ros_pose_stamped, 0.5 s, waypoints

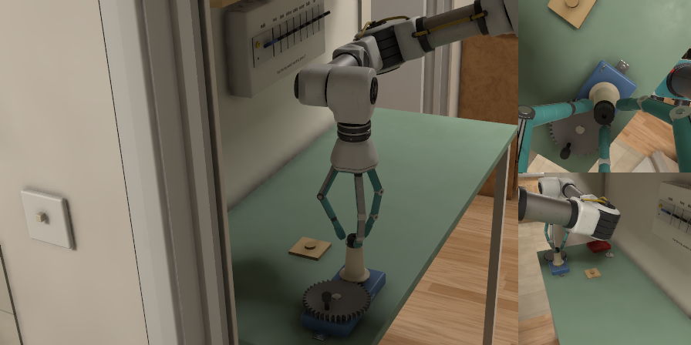R 449 -1 125, 0 0 -100, -92 39 0, 34, tips 0 -24 200, 20 12 199, -21 12 200. Base. Camera 562 1262 844, 4 -91 -42, -100 -2 -6
pose: {position: {x: 0.4486, y: -0.0010, z: 0.1255}, orientation: {x: -0.552, y: 0.834, z: -0.001, w: 0.001}}
gripper: {position: 0.0345}
thumb: {thumb_x: 0.0000, thumb_y: -0.0236, thumb_z: 0.1996}
index: {index_x: 0.0205, index_y: 0.0117, index_z: 0.1994}
middle: {middle_x: -0.0207, middle_y: 0.0116, middle_z: 0.1996}
base: {forward: 0.0000, left: 0.0000, turn_left: 0.000}

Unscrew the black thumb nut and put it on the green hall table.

pose: {position: {x: 0.4493, y: -0.0011, z: 0.1255}, orientation: {x: -0.556, y: 0.831, z: -0.002, w: 0.000}}
gripper: {position: 0.0188}
thumb: {thumb_x: 0.0000, thumb_y: -0.0163, thumb_z: 0.1996}
index: {index_x: 0.0124, index_y: 0.0071, index_z: 0.1994}
middle: {middle_x: -0.0139, middle_y: 0.0085, middle_z: 0.1996}
base: {forward: 0.0001, left: 0.0000, turn_left: 0.000}
